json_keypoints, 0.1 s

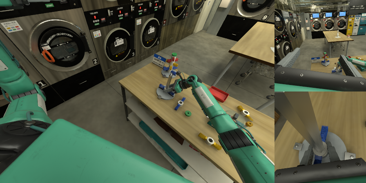R 732 37 48, 5 72 -69, 100 -7 0, 36. L 412 427 627, 88 -46 -7, -46 -85 -23, 110. Base. Camera 127 33 650, 61 26 -75, 39 -92 0
{"right": {"points": [726.0, -50.3, 130.6, 703.9, 38.6, 48.1, 760.2, 34.6, 47.9]}, "left": {"points": [305.4, 482.1, 635.2, 381.4, 371.3, 611.4, 441.7, 482.4, 642.0]}, "base": [0.0, 0.0, 0.000]}

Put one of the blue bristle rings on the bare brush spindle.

{"right": {"points": [726.3, -50.6, 122.5, 722.4, 37.0, 39.9, 742.7, 35.5, 39.8]}, "left": {"points": [305.7, 482.0, 635.0, 381.7, 371.2, 611.2, 441.9, 482.2, 641.9]}}
